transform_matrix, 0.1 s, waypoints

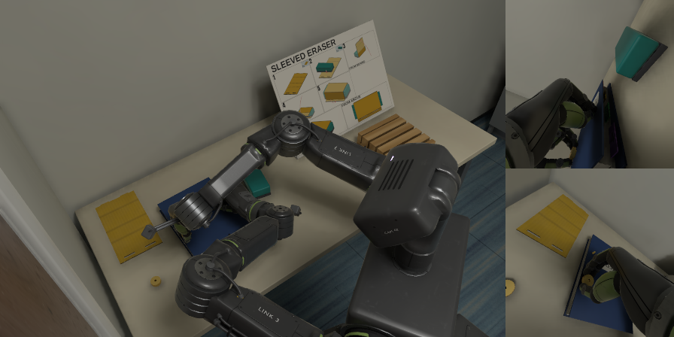R 552 -10 844, 0 1 -100, 80 -60 -1, 17, tips 18 32 124, 24 62 124, 7 65 125, -10 42 56, -21 40 52. L 509 -130 840, 70 11 -70, -61 59 -52, 0, tips 12 -46 122, 21 -51 126, 4 -51 127, -12 -47 122, -28 -85 109. Base. Camera 60 478 1748, 34 -61 -72, -90 -42 -7
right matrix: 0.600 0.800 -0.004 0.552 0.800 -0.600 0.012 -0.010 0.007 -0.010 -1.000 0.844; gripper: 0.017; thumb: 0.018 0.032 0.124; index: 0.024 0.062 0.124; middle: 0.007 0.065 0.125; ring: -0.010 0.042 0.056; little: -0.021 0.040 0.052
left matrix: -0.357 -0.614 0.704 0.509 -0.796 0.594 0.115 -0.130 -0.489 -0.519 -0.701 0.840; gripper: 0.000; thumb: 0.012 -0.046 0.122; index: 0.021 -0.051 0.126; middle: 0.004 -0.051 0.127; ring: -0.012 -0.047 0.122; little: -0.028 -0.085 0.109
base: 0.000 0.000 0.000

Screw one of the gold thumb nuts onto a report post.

right matrix: 0.605 0.797 -0.002 0.553 0.797 -0.605 0.003 -0.013 0.001 -0.003 -1.000 0.843; gripper: 0.014; thumb: 0.012 0.032 0.124; index: 0.026 0.065 0.125; middle: 0.007 0.064 0.125; ring: -0.010 0.041 0.058
left matrix: -0.359 -0.624 0.694 0.509 -0.791 0.598 0.129 -0.128 -0.496 -0.503 -0.708 0.830; thumb: 0.015 -0.047 0.122; index: 0.020 -0.043 0.123; middle: 0.005 -0.047 0.124
